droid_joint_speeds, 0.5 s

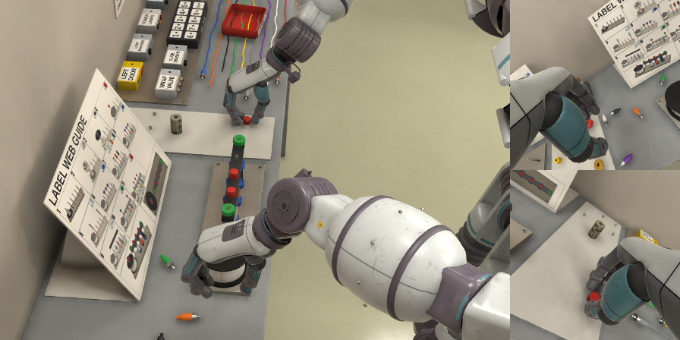R joints 97 66 -122 122 25 -52 88, 563 -291 887, 0 0 -100, 100 -1 0, 16, tips 21 38 154, 34 76 155, 9 73 155. L joints 85 88 -84 129 55 -57 52, 535 404 1073, 0 -1 -100, -100 -1 0, 44, tips 21 -26 153, 30 -90 155, 6 -90 154. Torso joints 552. Base. Camera 438 1240 2088, 5 -74 -67, -100 -8 2

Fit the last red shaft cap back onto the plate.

[0.03, 0.02, 0.01, 0.03, 0.04, -0.02, -0.04, 0.92, 0.000, -0.006, 0.000, 0.000, -0.017, 0.002, 0.001, 0.003, 0.001, 0.00, 0.01, 0.00, 0.00, 0.00, 0.00, 0.00, 0.63, 0.000, 0.000, 0.000, 0.000, 0.000, 0.000, 0.000, 0.000, 0.000, 0.000, 0.000, 0.000, 0.000]
